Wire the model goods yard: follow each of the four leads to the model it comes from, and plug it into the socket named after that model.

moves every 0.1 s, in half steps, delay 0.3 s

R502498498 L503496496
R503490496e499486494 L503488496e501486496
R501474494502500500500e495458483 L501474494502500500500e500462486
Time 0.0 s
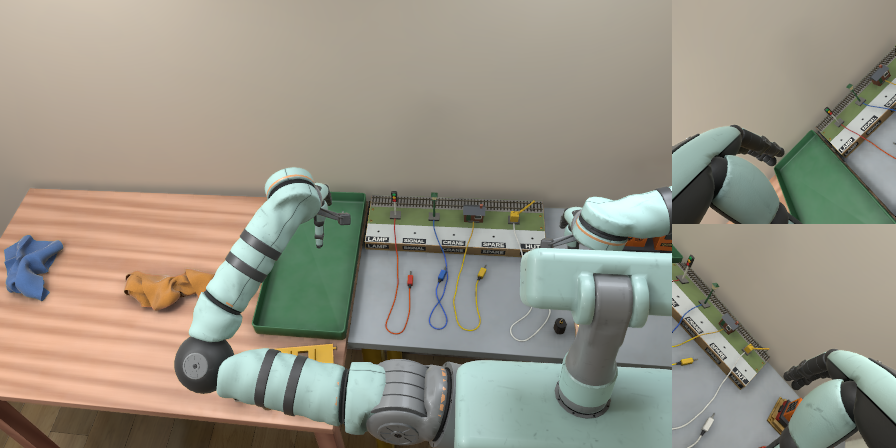C550 R579742428500600500512500599081t513490603i518589604m503590605e651687401 L470728442500600500488500401081t513510603i518411604m503411605e426719367

R501456494e492438474 L501458492e500440480
R501448494e492434474 L501448492e501430484
R503450496e494438477 L501448494e502430486
R504458501e493444481 L502456500e502432488
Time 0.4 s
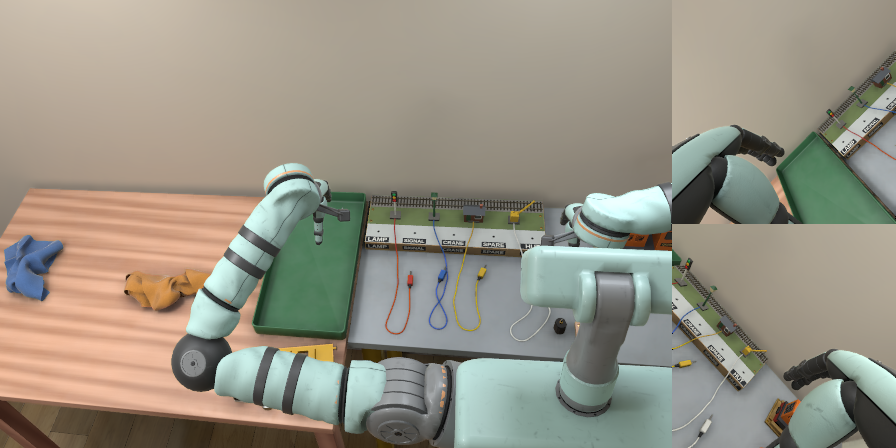C550 R579738428500600501511499599081t513490603i518589604m503590605e650682399 L470724442500600501488501401081t513510603i518411604m503411605e426716366

R504472503e492452488 L502472502e502440488
R502488502498500500500e493470495 L502486502
Re496492499 L502498500500500500500
hold
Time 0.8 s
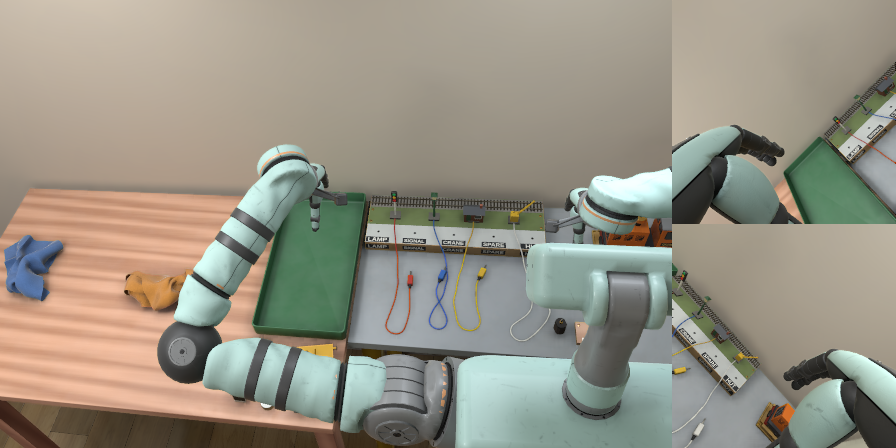C550 R579728428500600501512499599081t513490603i518589604m503590605e649668393 L470714441500600501488501401081t513510603i518411604m503411605e427700363

L502494498500500500500
hold
hold
L503498496500502500500
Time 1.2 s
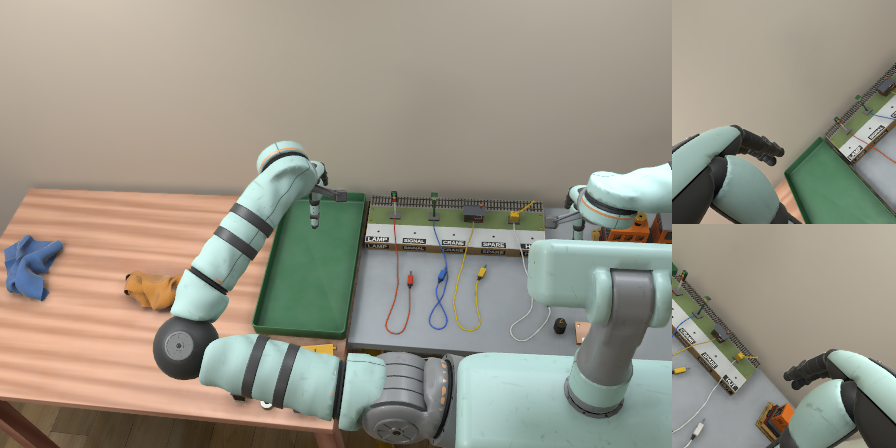C550 R579728429500600500512500599081t513490603i518589604m503590605e648664393 L470714442500600500488500401081t513510603i518411604m503411605e427696361

L500510500498510502500
L499528504496520501500e498520510
L503546507493532503500e497538518
L510562510491546503500e498542522
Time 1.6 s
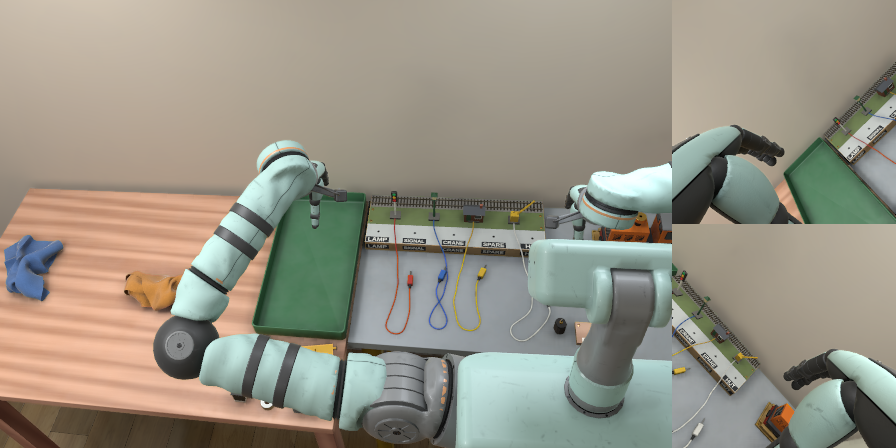C550 R579727428500600500512500599081t513490603i518589604m503590605e648664392 L470715442500600500486500401081t513510603i518411604m503411605e427696362

L522574514494558501500e501548529
Re502500500 L538582517498566500500e505554540
L556588518502574500500e513556551
L574590519506582499500e520556558
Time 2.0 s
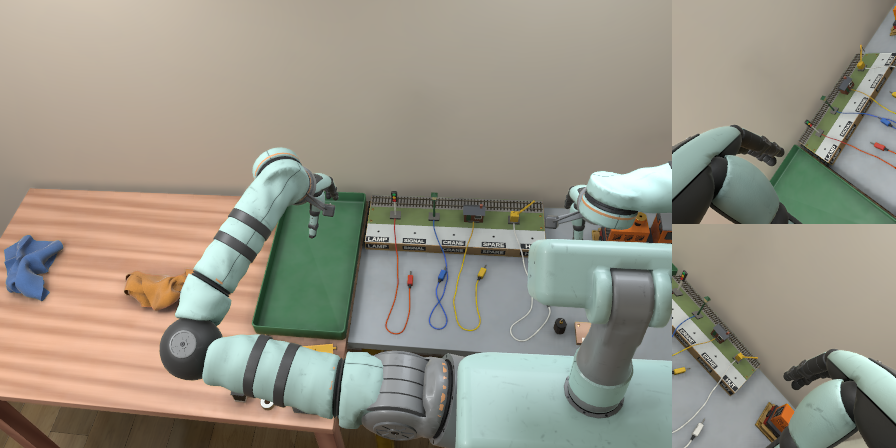C550 R579727428500600500512500599081t513490603i518589604m503590605e648664392 L471727444497600495458494409081t513510603i518411604m503411605e426703365

L586586519511582498500e528548568
L591576514515578497500e531536564
L592566508517574497500e534530561
L582552505516566499500e535520557
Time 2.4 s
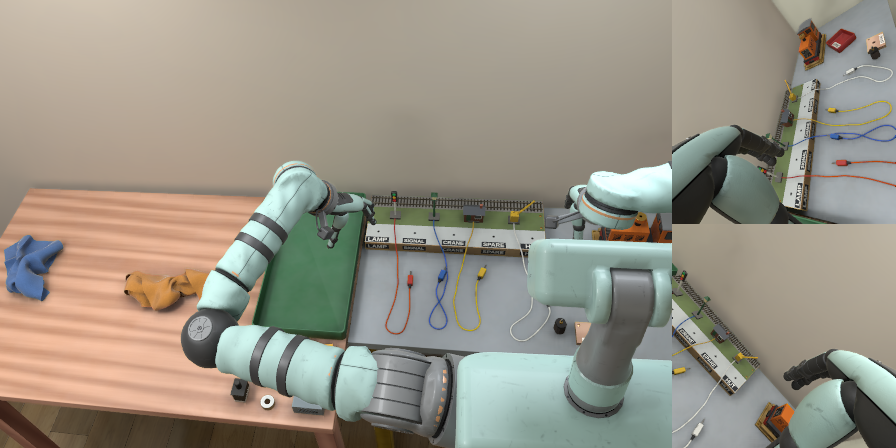C550 R579727428500600500512500599081t513490603i518589604m503590605e648664392 L484747449495600499415495448081t513510603i518411604m503411605e429715375

L567540500514552499500e530512546
L549526497513538498500e523508532
L529514497508522499500e513502519
L513504496502508498500
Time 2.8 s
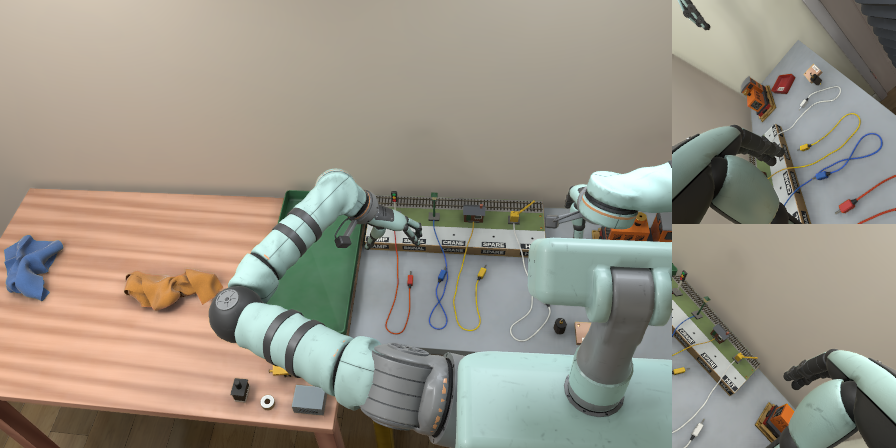C550 R579727428500600500512500599081t513490603i518589604m503590605e648664392 L503762452499599512400499498081t513510603i518411604m503411605e436721389

hold
hold
L500496498
hold
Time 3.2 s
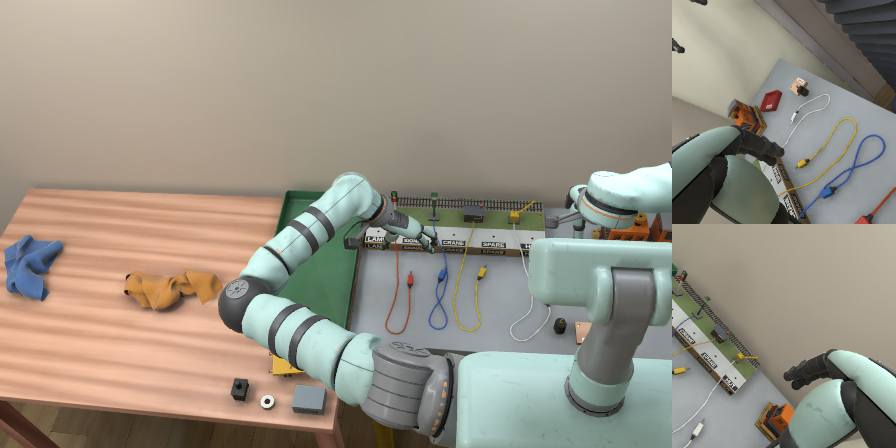C550 R579727428500600500512500599081t513490603i518589604m503590605e648664392 L508765452502599516401500512081t513510603i518411604m503411605e439721393

hold
L503492496
hold
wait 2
L502520502t500496501i500504501m500504500
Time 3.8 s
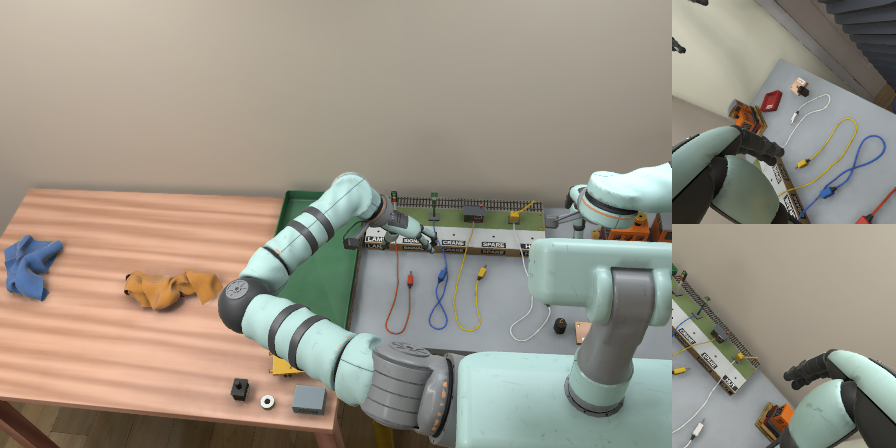C550 R579727428500600500512500599081t513490603i518589604m503590605e648664392 L508765452502599516401500512081t513510603i518411604m503411605e439721393

L503544509t500490501i500510501m500510500
L503558515t500489501i500512501m500512500
L505566517502502500500t500487500i500512500m500512500
L505570517t500489500i500511500m500512500
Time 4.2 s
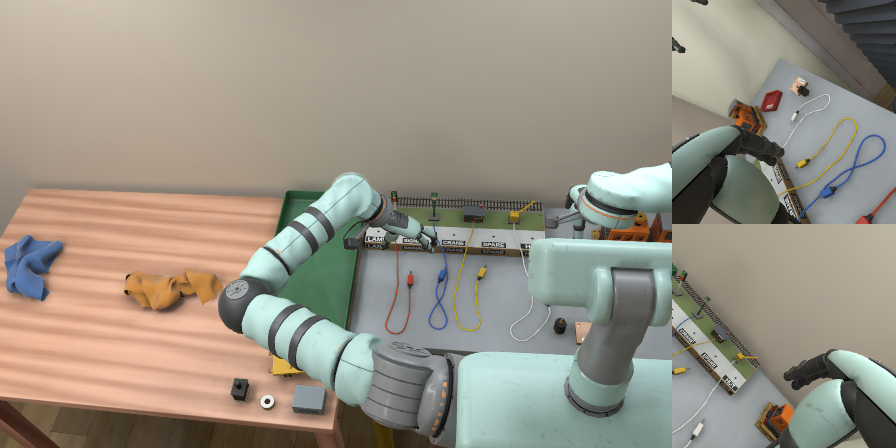C550 R579727428500600500512500599081t513490603i518589604m503590605e648664392 L508767452502599516401500512081t513510603i518412605m503411605e440723394

L505570517t500489500i500511500m500512500
L504560513t500487500i500511500m500512500
L503548509t500488500i500511500m500512500
L501526504t500493499i500504499m500502499
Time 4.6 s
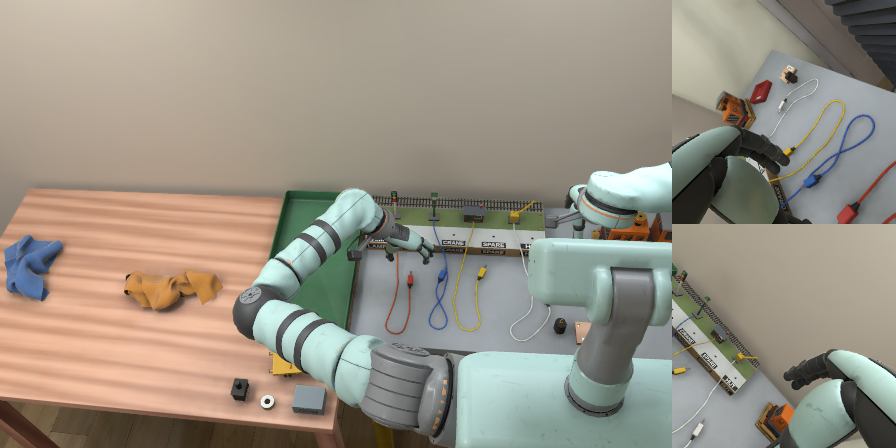C550 R579727428500600500512500599081t513490603i518589604m503590605e648664392 L509782456503599516401501513057t513495605i518427605m503425605e444732395

Lt500501500i500502500m500501500
Lt500498500i500502500m500503500
Lt500493499i500506499m500504500
L502496498t501481495i500513497m500507498
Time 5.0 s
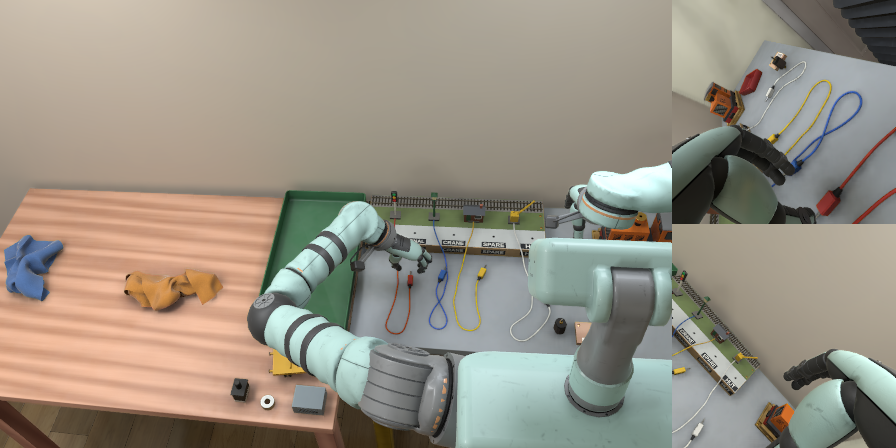C550 R579727428500600500512500599081t513490603i518589604m503590605e648664392 L509793459503599516401501513031t513483605i518439605m504438605e448738396

L502500498t500497500i500503500m500503500
L502516498500502500500t500499500i500501500
L500532498t500495500i500503500m500503500
L500540498500502500500t500502501i500499500m500499500
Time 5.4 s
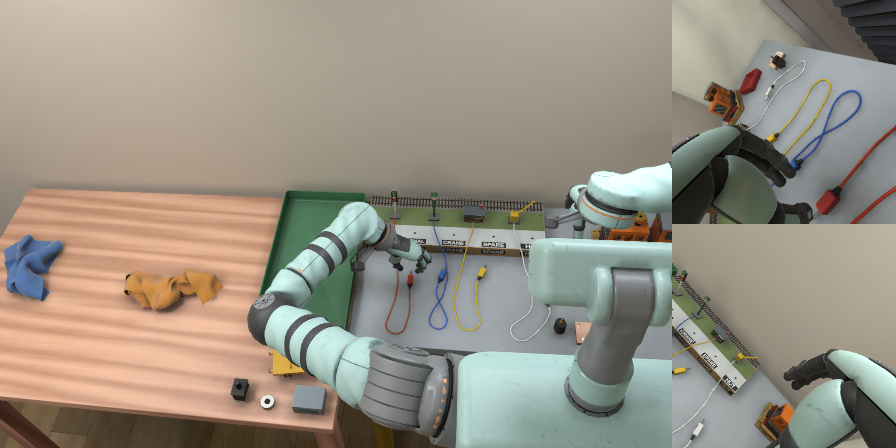C550 R579727428500600500512500599081t513490603i518589604m503590605e648664392 L509793459502599516401500513021t513477603i518444604m504441605e448738396

L500538498t500495499i500504499m500502499
L503528496t500506501i500496501m500500501
L503518496
L502512498
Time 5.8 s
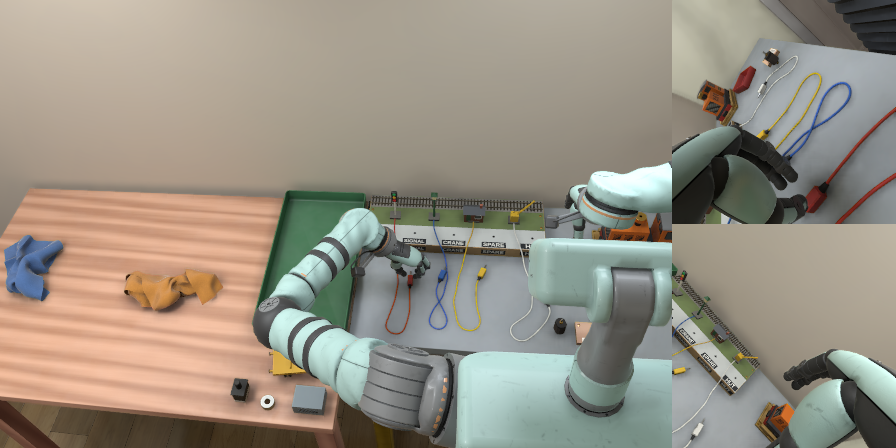C550 R579727428500600500512500599081t513490603i518589604m503590605e648664392 L509800459503599516401501514013t513472603i518448604m504444605e450742396

L500506498
L500500498
hold
hold
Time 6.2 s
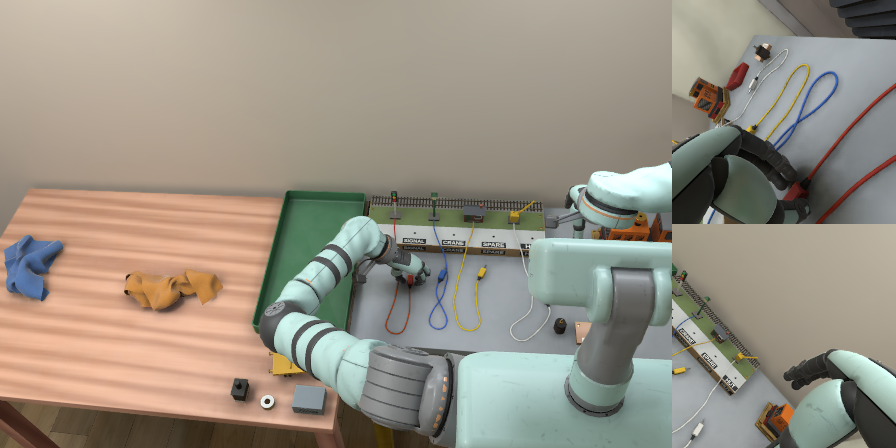C550 R579727428500600500512500599081t513490603i518589604m503590605e648664392 L509805459503599516401501515020t513476604i518444605m504444605e451745396

Lt500496500i500504500m500506499
hold
Li500504500m500505500
Lt500497500i500504500m500504500
Lt500497500i500504500
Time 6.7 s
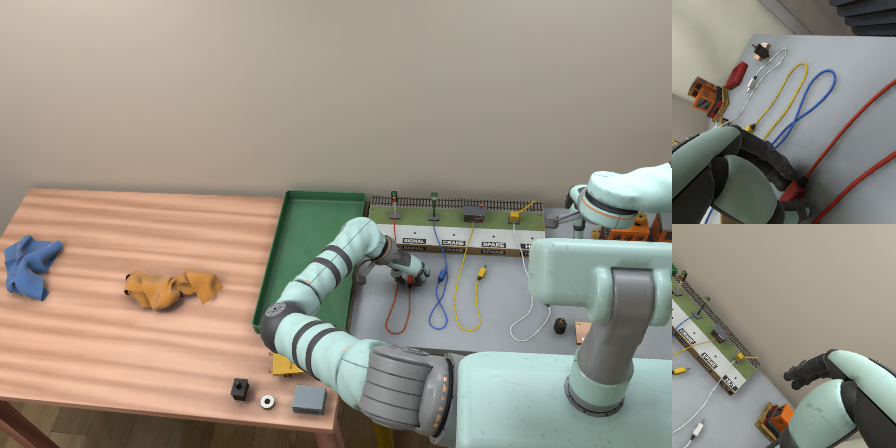C550 R579727428500600500512500599081t513490603i518589604m503590605e648664392 L509806459503599516401501515017t513476604i518445605m504447605e452746396

Li500504500
Lt500499500i500501500m500501500
Lt500492498i500505498m500503499
Lt501485494i499509496m500505497
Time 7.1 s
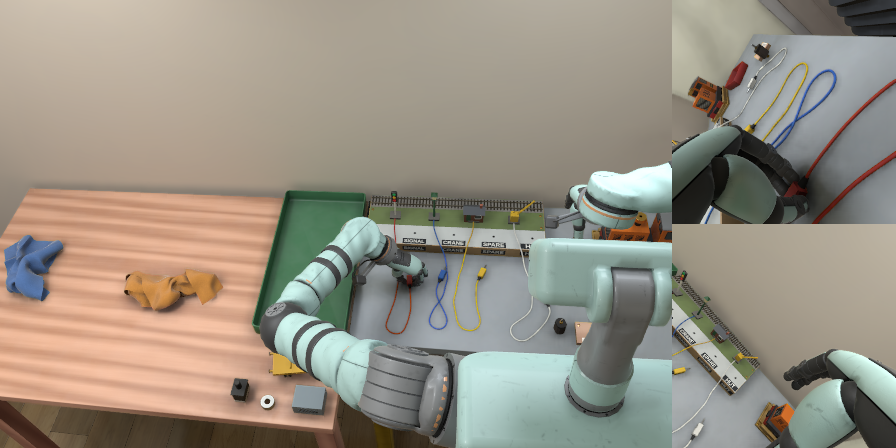C550 R579727428500600500512500599081t513490603i518589604m503590605e648664392 L509806459503599516401501515010t513473604i518450605m503451605e452745396

Lt502482493i499511495m500506497
Lt502482493i499511496m500507497
hold
hold
L502478498
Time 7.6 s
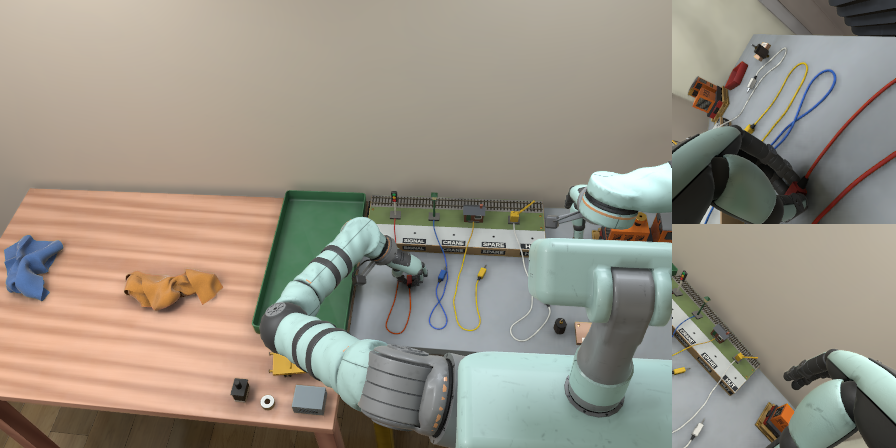C550 R579727428500600500512500599081t513490603i518589604m503590605e648664392 L509806459503599516401500515007t513471604i517451605m503452605e452745396

L502454498
L500434498499494496500
L500422498498486489500
L500424498497478483500t501484494
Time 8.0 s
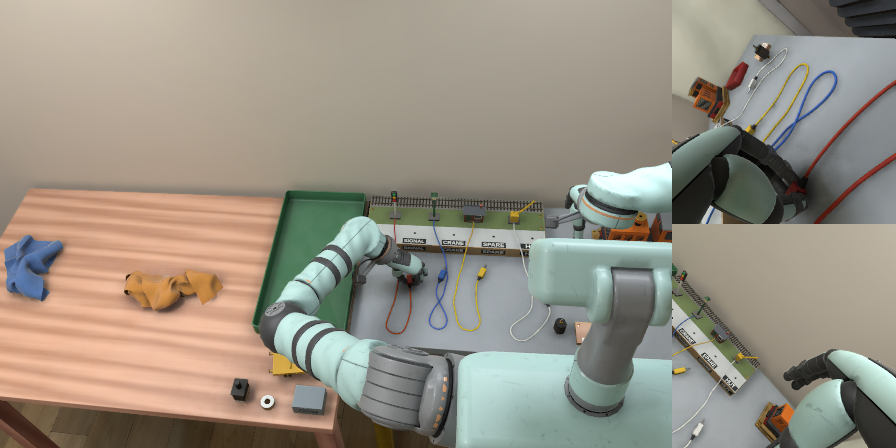C550 R579727428500600500512500599081t513490603i518589604m503590605e648664392 L509804459503599516401500514007t513471604i517451605m503452605e451745396

L498434498493472481500e473474483
L498446498494470479500e475480481
L498458500496472479500
L498472500496472477500
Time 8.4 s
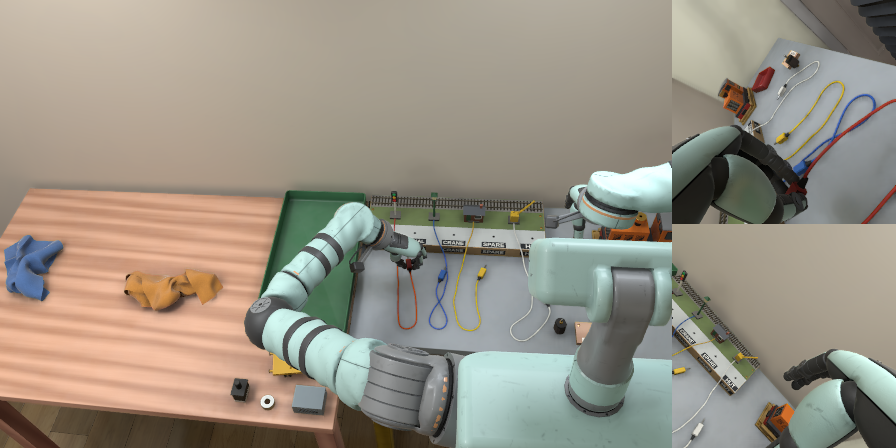C550 R579727428500600500512500599081t513490603i518589604m503590605e648664392 L509789459508598515400508504007t513471604i517451605m503452605e445738394

L500482500496470477500
L500490500498470479500
L498496500498472479500
L498498500498472477500
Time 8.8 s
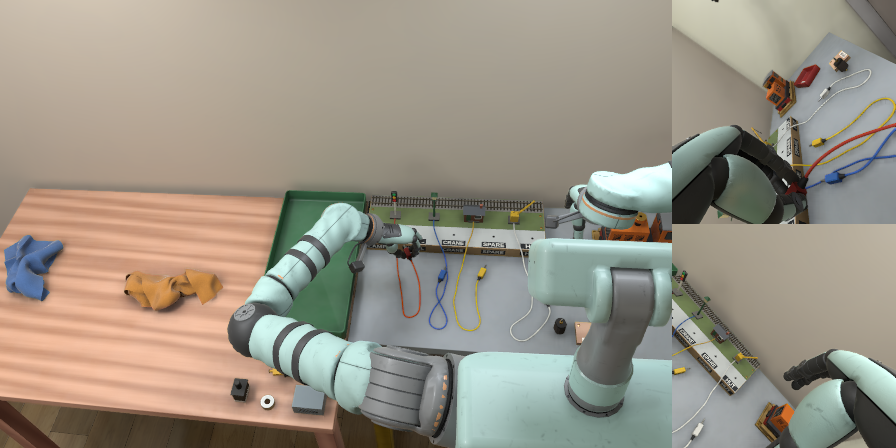C550 R579727428500600500512500599081t513490603i518589604m503590605e648664392 L509780459521597514405524481007t513471604i517451605m503452605e440735389

L500498500498470477500
L500498500498470477500
L500500502498472477500
L499498504500472478500
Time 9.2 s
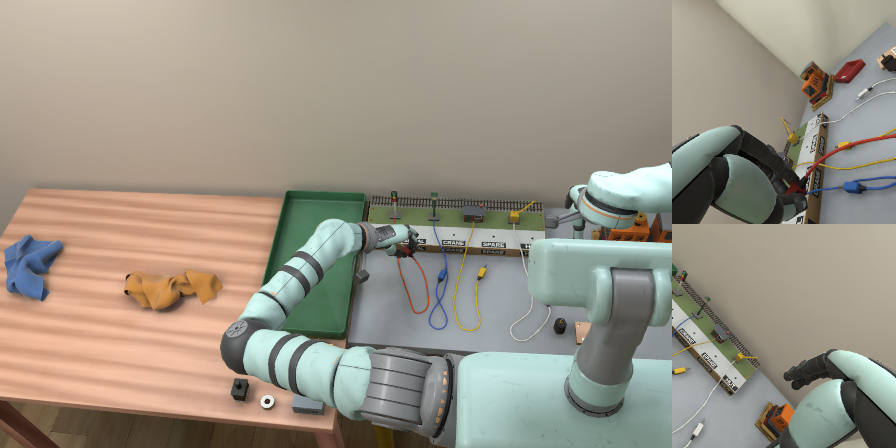C550 R579727428500600500512500599081t513490603i518589604m503590605e648664392 L509779460533592518416538460007t513471604i517451605m503452605e437738382

L499498504500472478500
L501498504498472477500
L501498506498472477500
L501500508500472478500
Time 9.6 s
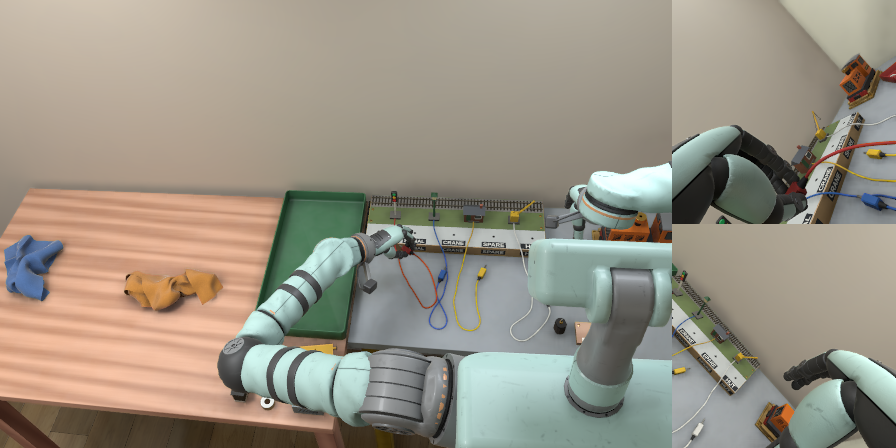C550 R579727428500600500512500599081t513490603i518589604m503590605e648664392 L509779461544586525435550443007t513471604i517451605m503452605e436741376

L503500509500472476500
L503498509500474476500
L502498511500474476500e505506505
L502500513500472476500e509512506
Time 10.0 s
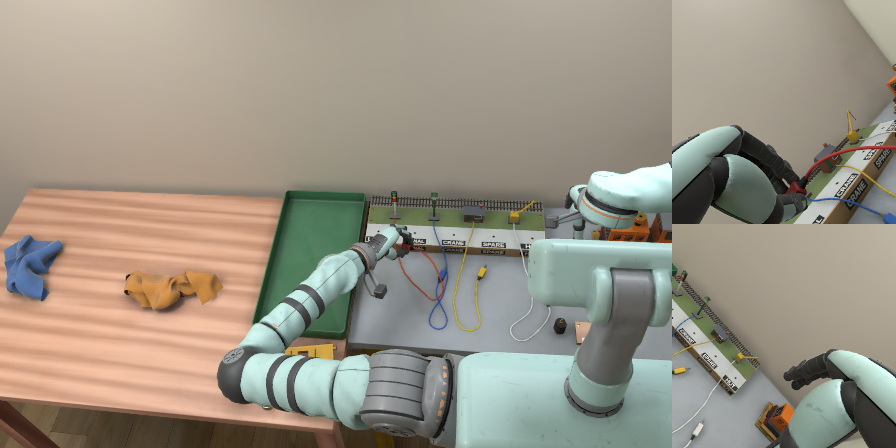C550 R579727428500600500512500599081t513490603i518589604m503590605e648664392 L509779463552578535459559430007t513471604i517451605m503452605e436744373

L503500515500474476500e514522502
L503498515500474476500t500484495i500510496m501506498e518530501
L503498515500474476500e520536500
L505498515499474473500e525540498
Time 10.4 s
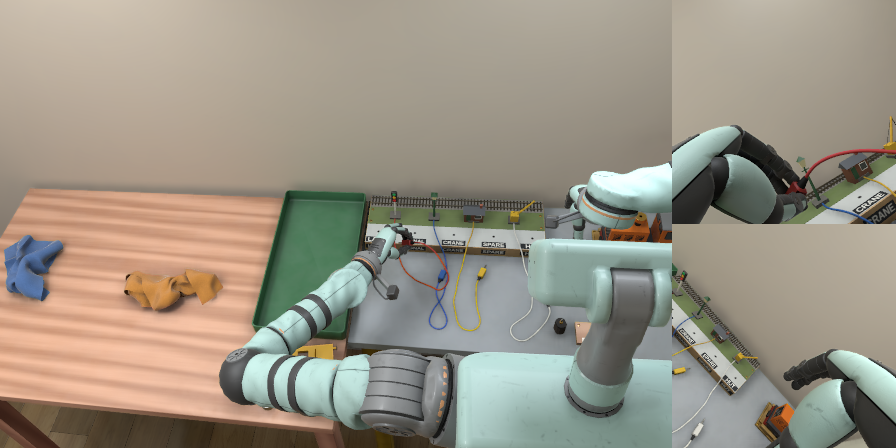C550 R579727428500600500512500599081t513490603i518589604m503590605e648664392 L509779467558567546486564424007t513471604i517451605m503452605e437745374

L505498517499474473500t501485494e531540499
L505500517501476474500t501487495i499508497m500506497e533542500
L505500517501476474500t501488495i499507497e536542500
R502498498 L505498519499476473500t501488496m500505497e538540503
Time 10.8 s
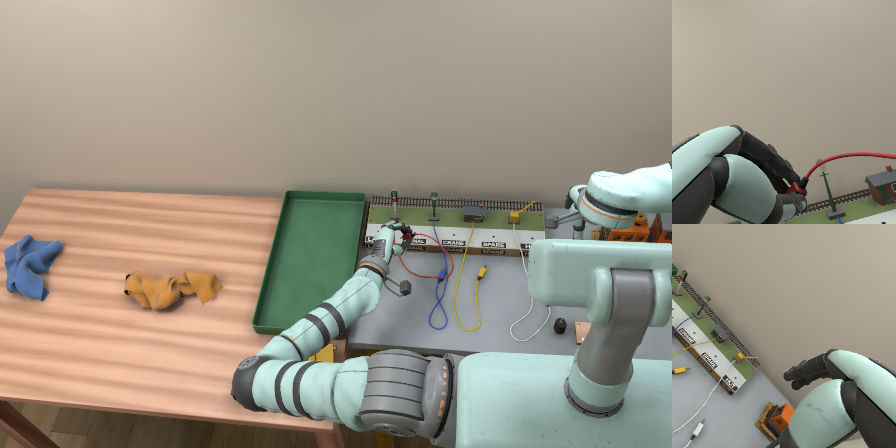C550 R579727428500600500512500599081t513490603i518589604m503590605e648664392 L509779471560555558514563424007t512471604i518452605m503452606e441752373

L505498519499476473500t501487495i500508497e540538503
L507500518499478471500t501484494i500509496m501506497
L507498518499478471500t501483493i500510496
L505502517497478471500
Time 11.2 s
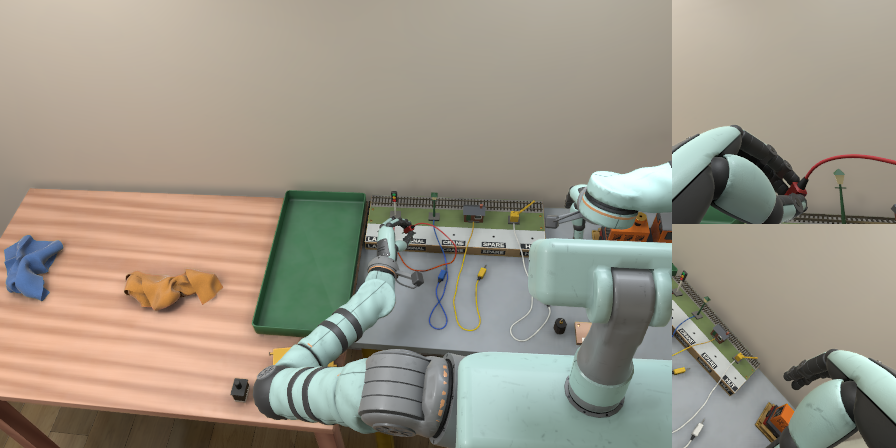C550 R579727428500600500512500599081t513490603i518589604m503590605e648664392 L510779476559543568541557429007t512472604i517452605m503452605e448761373

L505504517497478471500
L505508515497478471500t502483494m500507497
L506514513497478471500
L504518511495478471500
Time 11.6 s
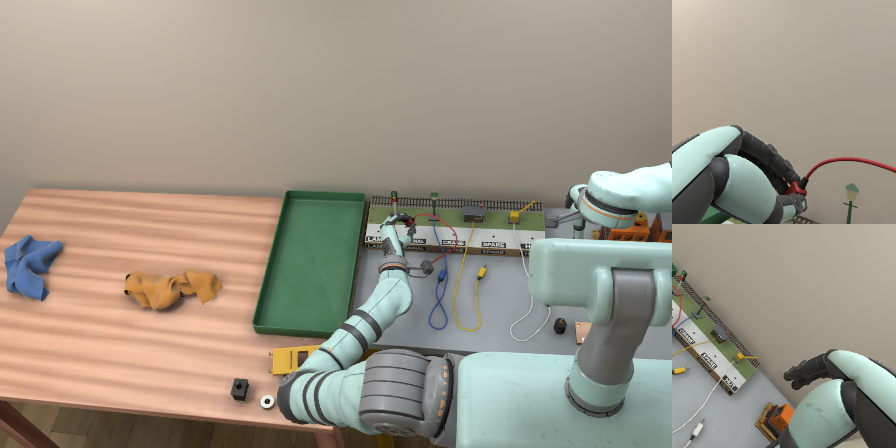C550 R579727428500600500512500599081t513490603i518589604m503590605e648664392 L511780481555532577563544436007t512471604i518452604m504452605e458769374

L504520511495480471500
L504522509495480471500
L503522505493480472500
L504518503494484477500
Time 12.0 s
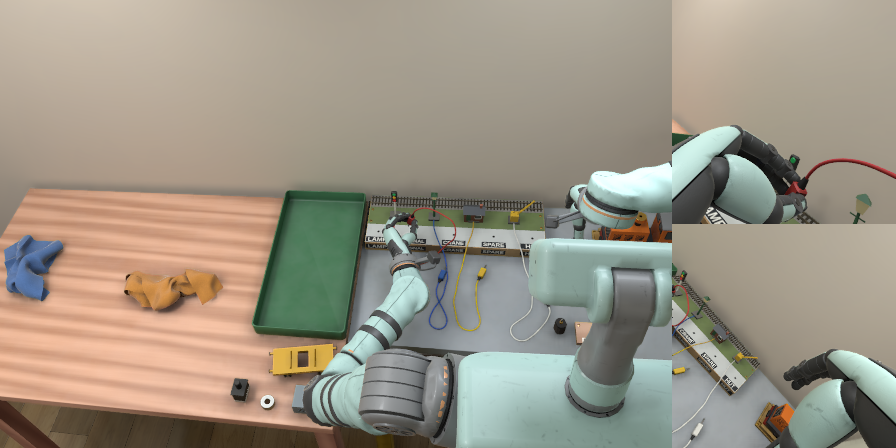C550 R579727428500600500512500599081t513490603i518589604m503590605e648664392 L511783484548522585581525448007t512471604i518452604m504452605e468775375

L504516501495488481500
L500512500
L500508498498498498500
hold
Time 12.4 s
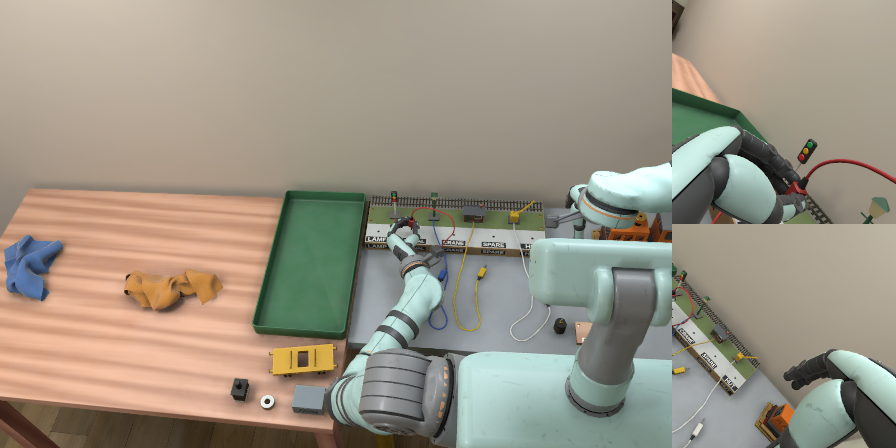C550 R579727428500600500512500599081t513490603i518589604m503590605e648664392 L512788486540517590591505459007t512471604i518452605m504452605e477778376

hold
hold
hold
L506498503498500502500
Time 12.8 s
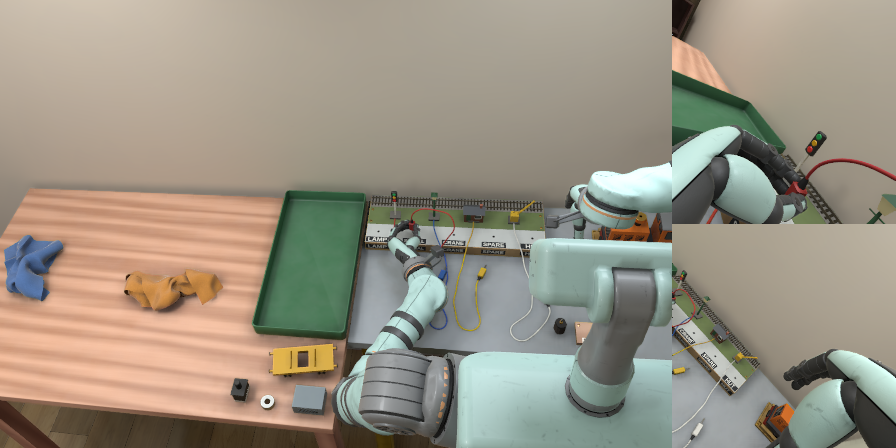C550 R579727428500600500512500599081t513490603i518589604m503590605e648664392 L512791487538517591592500462007t512471604i518452605m504452605e479779376

L509500508t503483494
L509502506498500502500
L506502503498500502500
L502502500
L500504498
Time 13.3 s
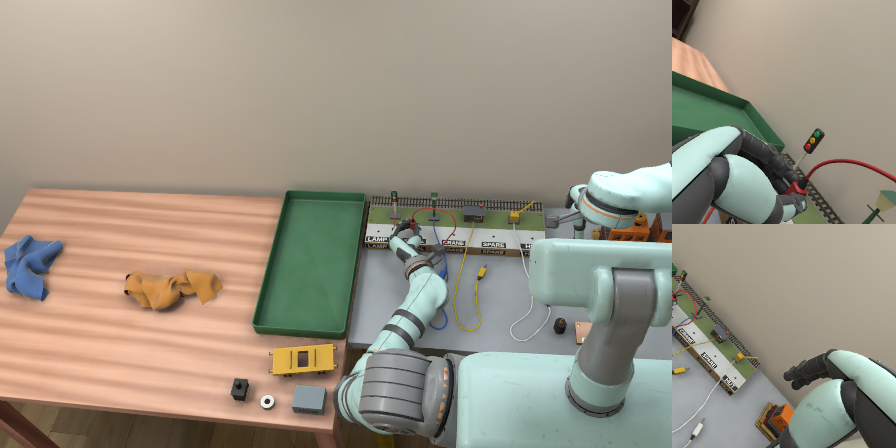C550 R579727428500600500512500599081t513490603i518589604m503590605e648664392 L513791488538518591592500462007t513471604i518452605m504452605e480778377

L500508498
L500510498
L500506498
hold
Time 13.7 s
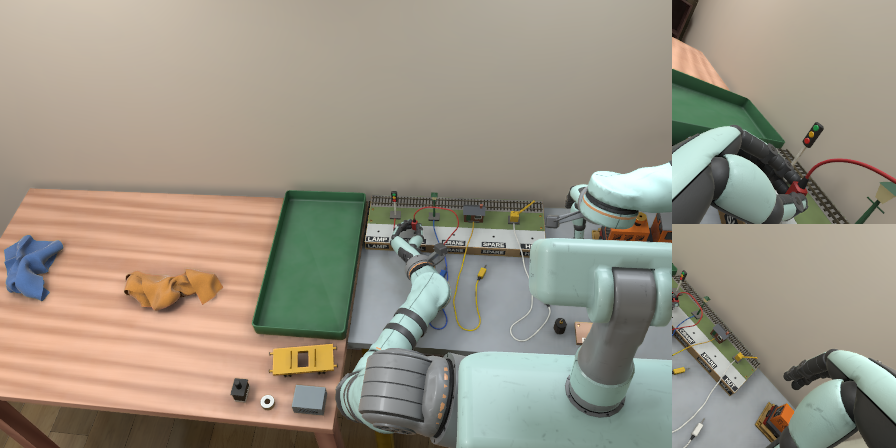C550 R579727428500600500512500599081t513490603i518589604m503590605e648664392 L514793488537519591592501462007t513471604i518452605m504452605e481778378

hold
L502504498t502481492i499511496m500508496
L502508498t503475489i498515494m500510495
L502512498t503475488
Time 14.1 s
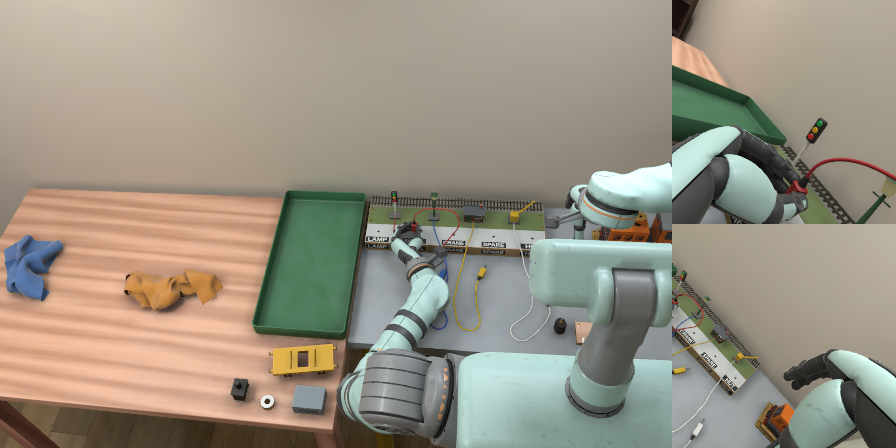C550 R579727428500600500512500599081t513490603i518589604m503590605e648664392 L513794488537519591592501462007t514471604i518452605m504452605e482778378

L503512496t503475488i498517493m501511495
L505514495
L507518497t502476489i502518492m501512494
L507520497m501511495
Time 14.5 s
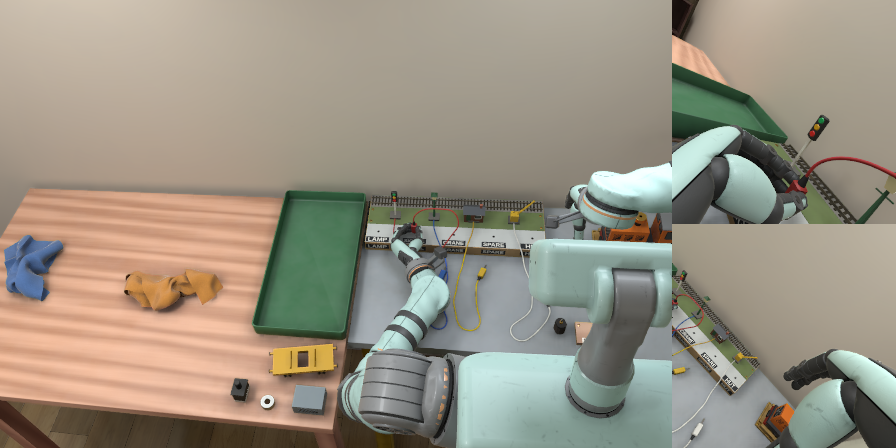C550 R579727428500600500512500599081t513490603i518589604m503590605e648664392 L513796488537519591592501462006t514470604i516451605m503452605e482778378

L506518499
L504512499
hold
hold
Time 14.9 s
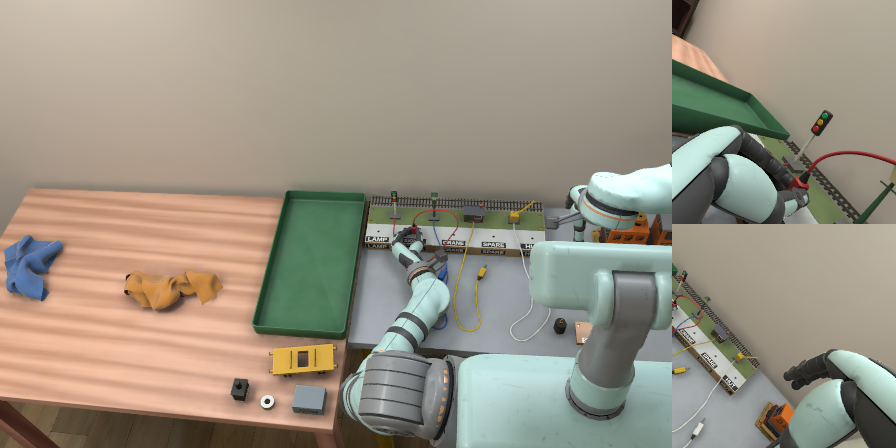C550 R579727428500600500512500599081t513490603i518589604m503590605e648664393 L514798488537518591592501462006t517469604i513451605m503451605e483779378

hold
hold
hold
L502502498
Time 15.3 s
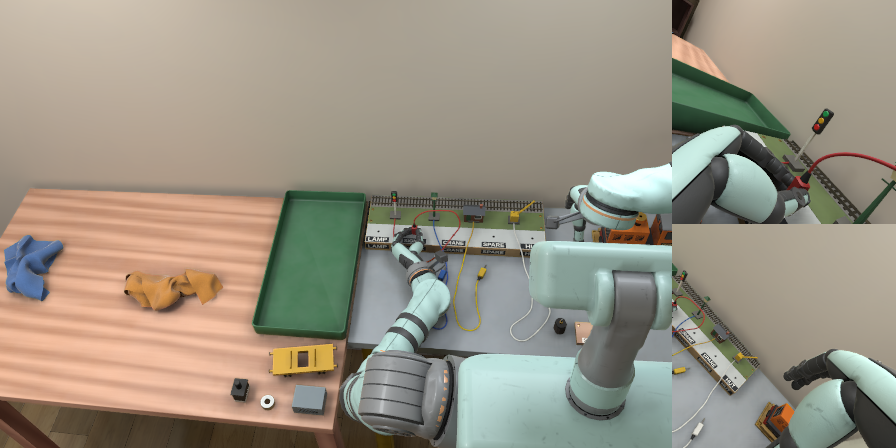C550 R579727428500600500512500599081t513490603i518589604m503590605e648664393 L514798488537519591592501462006t517470604i514451605m505451605e483779378

L502496500
L500494500
L500492500
Lt500474488
hold
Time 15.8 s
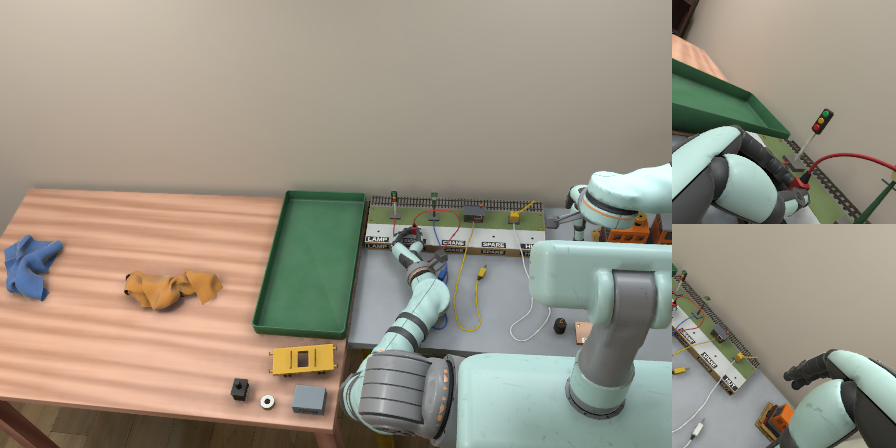C550 R579727428500600500512500599081t513490603i518589604m503590605e648664393 L514798488537519591592501462006t517470604i514452605m505451605e483779378

L500494498500500500500
hold
hold
Lt501480491i503514494m500508496
L500496500t500493498i501504499m500503499
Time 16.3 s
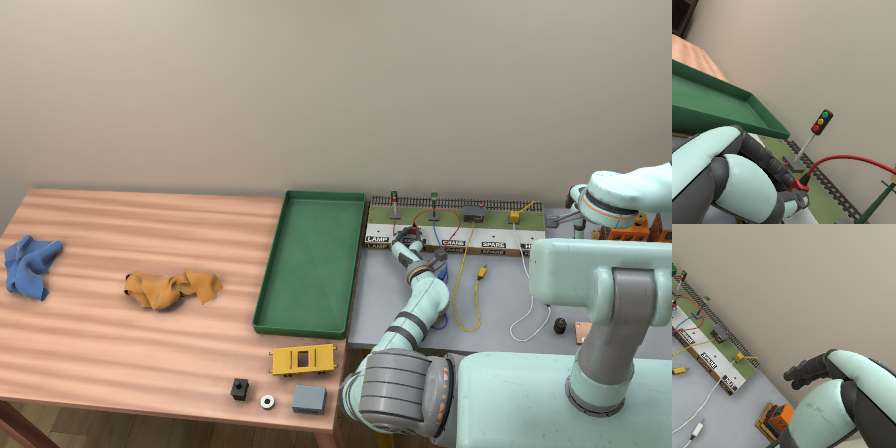C550 R579727429500600500512500599081t513490603i518589604m503590605e648664392 L514798488537520591592501462006t516470604i514452605m504452605e482779378

L500496498t500501500i499500500m500499500
Lt500501500i498499500
L501496496t500501500i499498500m500498500
L499496494t500501500i499497500m500497500
L498494489t499505500i499494500m500493500
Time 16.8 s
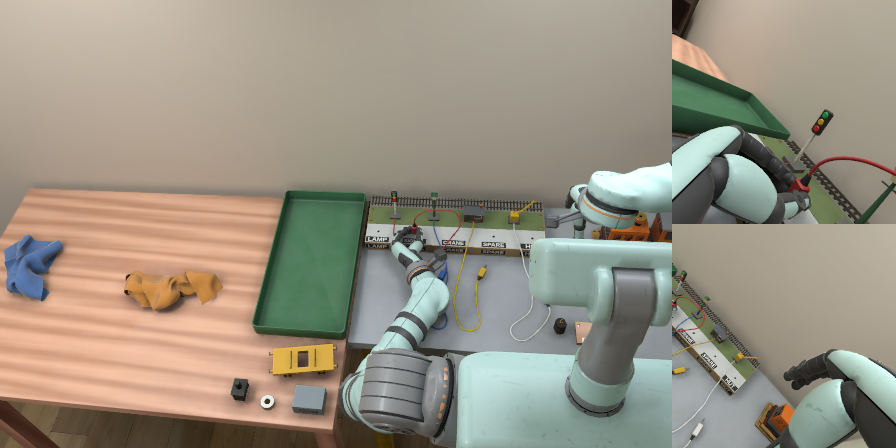C550 R579727428500600500512500599081t513490603i518589604m503590605e648664392 L513798488537520591592501462009t516472604i514451605m504451606e482779378

L497490485t498508500i500493500m500492500
L494484477i502494500
L492476468t498504500i502496500m500496500
L490468466503506507500
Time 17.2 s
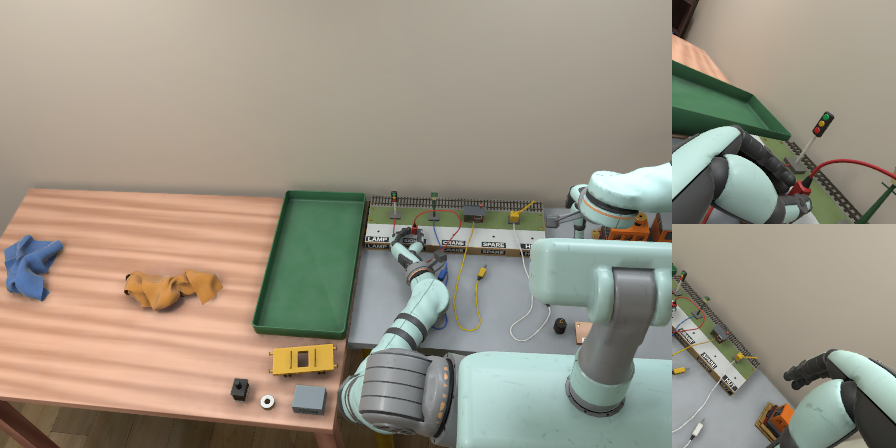C550 R579727428500600500512500599081t513490603i518589604m503590605e648664392 L513797487537520591592501462016t515475604i514447605m504446606e482779377

L491464470507512516500t499500500i502498500
L493460481510518522500i502499500m499500500
L496458489512522524500
L498460489512522526500
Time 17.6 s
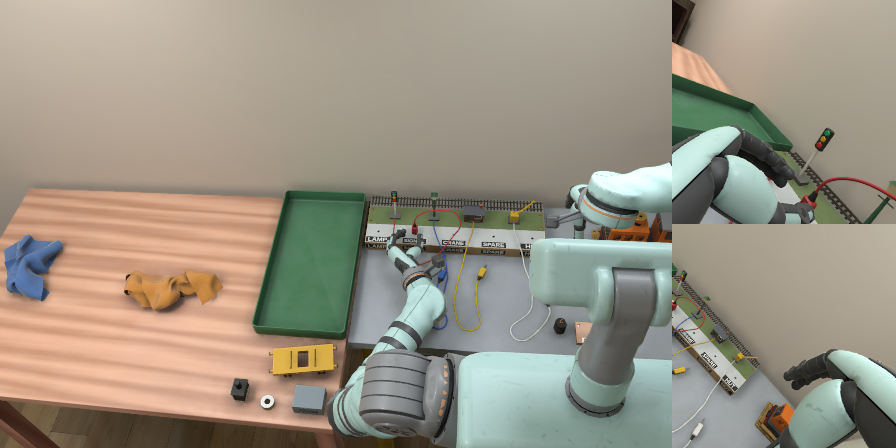C550 R579727428500600500512500599081t513490603i518589604m503590605e648664392 L511792480539520590591505459027t514481604i516442605m504441606e477780371

L498462489511522528500
L498468487511524528500
L499474486510524526500
L499482486510524526500
